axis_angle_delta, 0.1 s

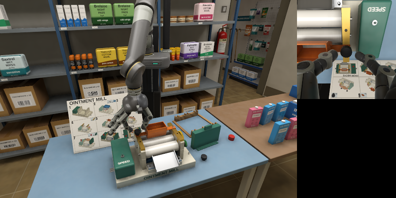R 612 42 210, 0 0 -100, 36 -93 0, 39, tips 0 -32 176, 30 124 158, 0 30 178, -30 124 158. Base. Camera 1247 193 664, -89 -13 -43, -13 99 -3

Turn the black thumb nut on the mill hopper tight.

position: 0.0 -0.1 -0.1; rotation: 0.00 0.00 1.00 27.0; gripper: 4.0; thumb: 0.0 0.0 0.0; index: 0.0 0.0 0.0; middle: 0.0 0.0 0.0; ring: 0.0 0.0 0.0
base: 0.0 0.0 0.0
